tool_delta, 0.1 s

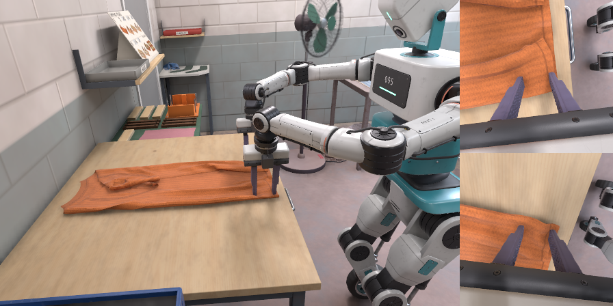R 70 548 1059, 1 98 -17, 100 0 6, 50. L 82 548 861, -1 98 17, 100 0 5, 50. Base. Camera 694, -2 43 90, 100 5 0

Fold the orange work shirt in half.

R500499504500500500494 L499499505500500500493 B500500500
